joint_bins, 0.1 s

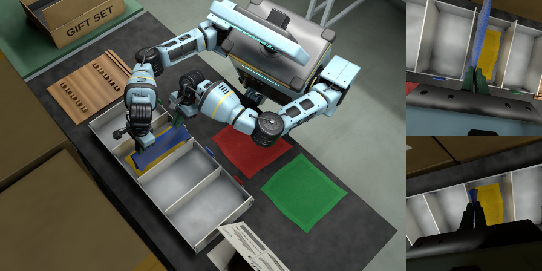R joints 114 26 -70 71 73 -101 53, 645 -205 207, 20 -4 -98, -22 -98 0, 6. L joints 122 -12 -82 80 72 -93 78, 475 -166 206, 40 -9 -91, -21 -98 0, 7. Torso joints 425. Base. Camera 1040 384 1479, -40 -30 -87, -60 80 0

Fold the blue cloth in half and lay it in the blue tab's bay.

128 128 128 128 128 128 128 17 128 128 128 128 128 128 128 18 128 129 129 128
